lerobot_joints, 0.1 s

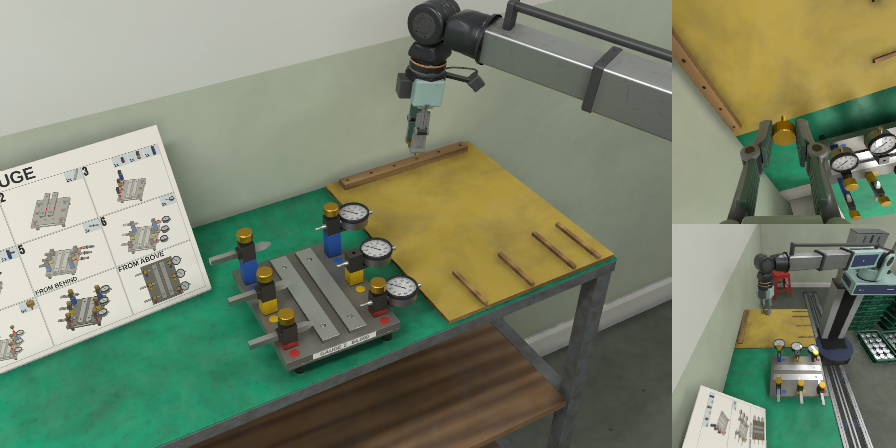R joints 63 96 165 165 5 -91 -45, 429 -707 181, 11 -2 -99, 31 95 1, 25. Torso joints 702. Base. Camera 1103 341 926, -35 -72 -60, -89 45 -3
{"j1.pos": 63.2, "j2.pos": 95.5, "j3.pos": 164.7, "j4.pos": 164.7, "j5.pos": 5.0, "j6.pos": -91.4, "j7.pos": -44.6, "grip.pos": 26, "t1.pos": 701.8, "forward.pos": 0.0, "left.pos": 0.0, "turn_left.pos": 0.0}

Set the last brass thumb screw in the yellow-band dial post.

{"j1.pos": 57.8, "j2.pos": 95.5, "j3.pos": 163.8, "j4.pos": 163.8, "j5.pos": 8.4, "j6.pos": -92.8, "j7.pos": -59.4, "grip.pos": 0, "t1.pos": 701.8, "forward.pos": 0.1, "left.pos": 0.0, "turn_left.pos": 0.0}
